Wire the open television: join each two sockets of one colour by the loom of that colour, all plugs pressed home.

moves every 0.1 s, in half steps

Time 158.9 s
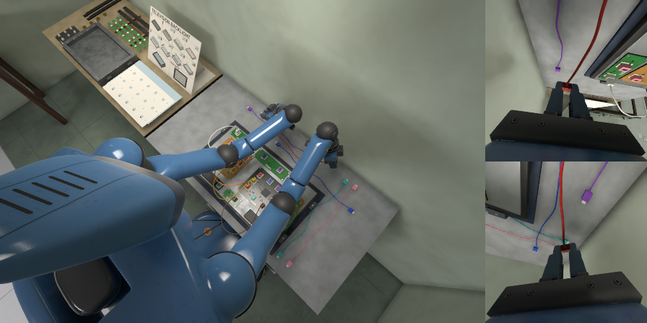C566 R585761355533593481522512597017e523733303 L510761423452573549429502429017e470733355

R500486500e499488499 L500484500e499486501
R500470500e499472499 L499468499e499470501
R499456499e500460500 L499456499e500460500
R499448499e501458501 L499448499e501458501
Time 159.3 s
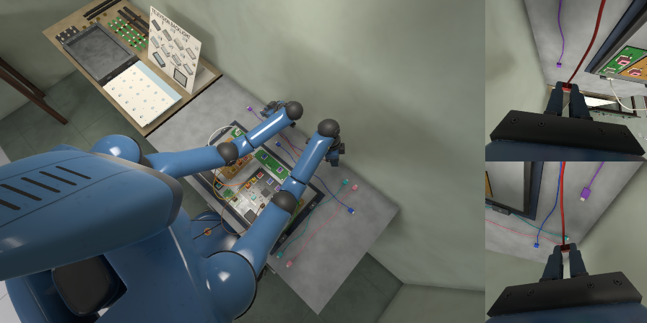C566 R585755355533593481522512597017e523728303 L510755423452573549429502429017e470728355

R499454499e500460500 L499454499e501460501
R500460500e500462500 L500460500e500460500
R500462500e499462499 L500464500e500462500
R500464500e499464499 L500466500e499462501
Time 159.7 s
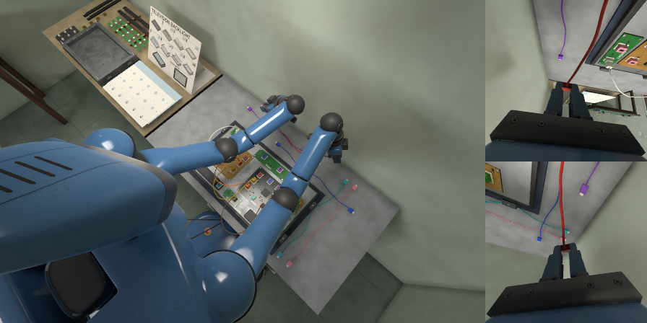C566 R585745355533593481522512597017e523719304 L510745423452573549429502429017e470719355

R500474500e498468496 L499476499e497464500
L499488499
hold
hold
